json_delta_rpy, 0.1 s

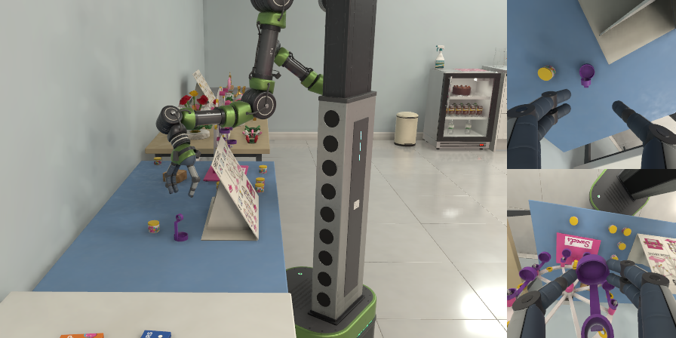R 361 -71 370, 9 15 -98, -77 64 3, 40, tips 0 -29 145, 12 29 146, -12 29 146. L 149 622 174, -3 14 -99, -100 -3 2, 59, tips 0 39 145, 12 -37 146, -12 -37 146. Base. Camera -958 1686 706, 58 -76 -29, -79 -61 0

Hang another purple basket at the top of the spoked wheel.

{"right": {"grip": 0.20}, "left": {"position": {"x": 0.6, "y": -0.4, "z": -8.1}, "rotation": {"roll": -0.4, "pitch": 0.0, "yaw": 0.7}}}
